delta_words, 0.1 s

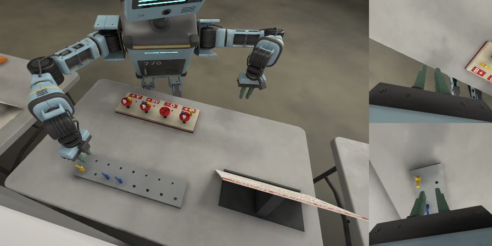R -365 686 347, 1 100 1, 27 -1 96, 25. L 331 606 657, 1 100 0, -100 1 3, 21. Base. Camera 788, 4 79 62, 100 -6 0

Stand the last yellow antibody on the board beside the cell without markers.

R left 29 down 12 near 21 tipaway 0 L right 0 B500500500
